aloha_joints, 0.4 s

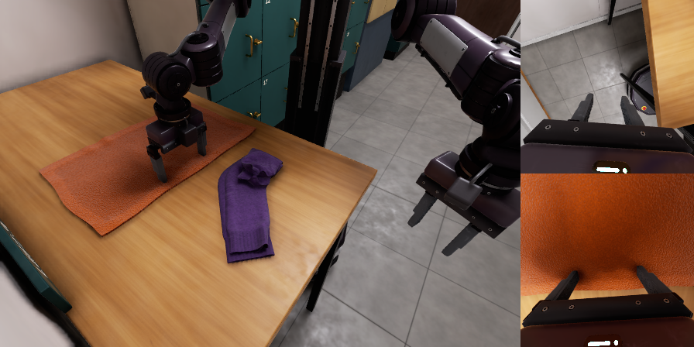R joints -2 -2 -13 84 40 -82 79, 413 -194 816, -1 -5 -100, -96 29 0, 108. L joints 6 -1 18 85 -13 -91 -42, 470 306 873, 1 -5 -100, -61 -80 4, 50. Torso joints 889. Base. Camera 801 133 1227, -69 -24 -68, -35 94 2
[0.109, -0.026, 0.318, 1.492, -0.233, -1.597, -0.731, 0.46, -0.042, -0.032, -0.222, 1.473, 0.706, -1.431, 1.382, 0.98, 0.889, 0.000, 0.000, 0.000]

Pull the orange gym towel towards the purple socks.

[0.161, -0.013, 0.429, 1.438, -0.193, -1.588, -0.709, 0.46, -0.080, 0.053, -0.382, 1.627, 0.789, -1.540, 1.390, 0.89, 0.889, 0.000, 0.000, 0.000]
